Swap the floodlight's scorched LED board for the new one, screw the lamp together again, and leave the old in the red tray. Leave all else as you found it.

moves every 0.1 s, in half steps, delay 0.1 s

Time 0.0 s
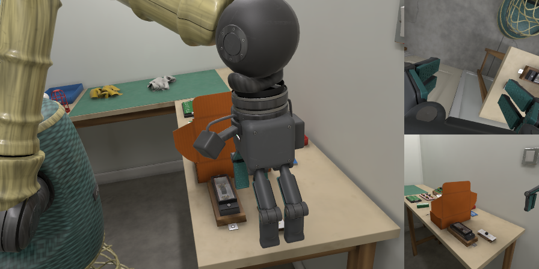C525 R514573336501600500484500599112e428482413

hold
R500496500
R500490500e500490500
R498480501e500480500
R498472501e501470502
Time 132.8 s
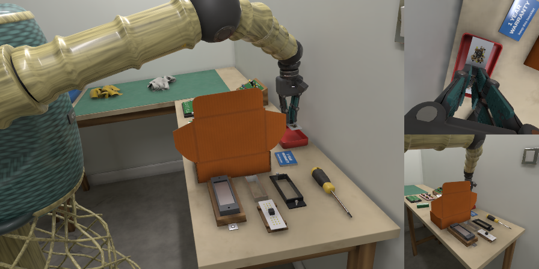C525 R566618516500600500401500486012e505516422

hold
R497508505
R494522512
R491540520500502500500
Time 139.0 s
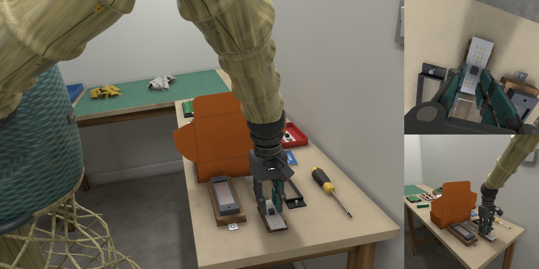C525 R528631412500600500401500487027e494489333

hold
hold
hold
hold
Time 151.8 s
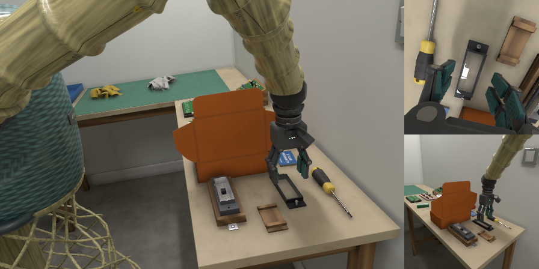C525 R545624432499600500401499487069e500491349

hold
R500500500
hold
R500502500500500500492
R499506506
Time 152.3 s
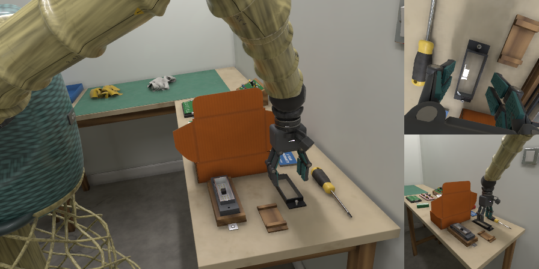C525 R545625432500600500401500487070e500492349

R499514508
R498526514
R498534517
R498532514
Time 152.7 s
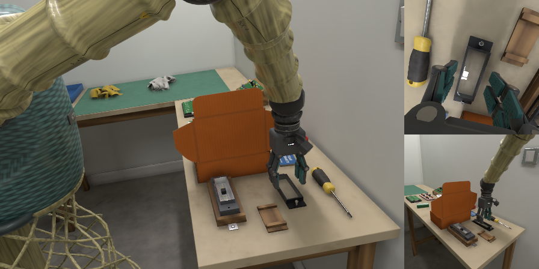C525 R545629434500600500401500487061e502493352

R499526506
R500518500
R500514500
hold
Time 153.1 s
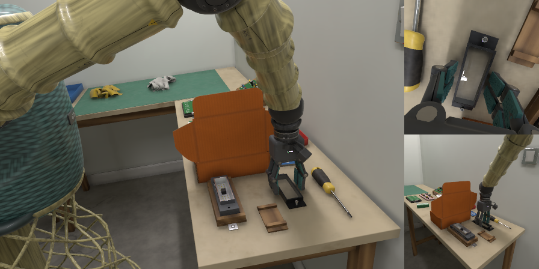C525 R545635435500600500401500487062e504497355

R498502501
R498500501500500500481
hold
R500500500
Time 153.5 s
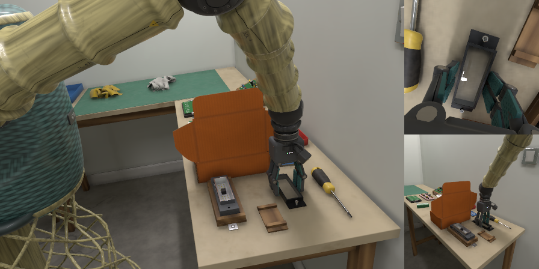C525 R544635436500600500401500487048e504497356

hold
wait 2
R500488500e498500491
R500472500
R500448500
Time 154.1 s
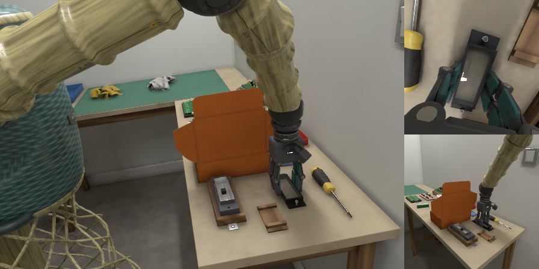C525 R545635436500600500401500487047e504497355

R496428501
R482416499e473450476
R462420494e469448471
R430452489e469452474
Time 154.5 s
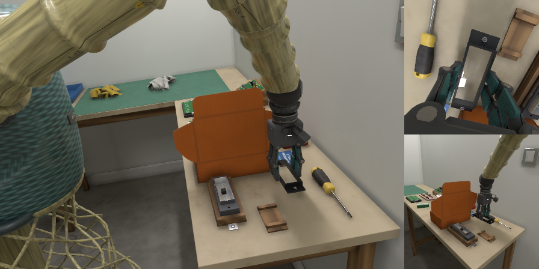C525 R543620435500600500401500487047e499488351

R405484486e474460480
R394498485e476464486
R394500485e477464490
R394500485e477468493
